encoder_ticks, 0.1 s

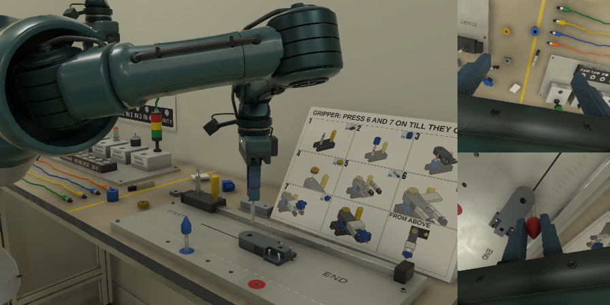R joints 107 52 -115 111 -85 75 -84, 426 -230 107, 0 0 -100, 64 77 0, 19. L joints -19 138 38 110 135 -84 42, 373 239 332, 0 0 -100, 0 100 0, 110. Torso joints 404. Base. Camera -199 -776 388, 69 68 -23, 70 -71 0
3261,2639,738,3316,1083,2904,1096,19,1836,3614,2484,3304,3588,1095,2526,110,404,0,0,2048

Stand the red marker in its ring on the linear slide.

3291,2759,715,3411,1058,2929,1076,0,1836,3614,2483,3305,3587,1096,2527,110,404,0,0,2048
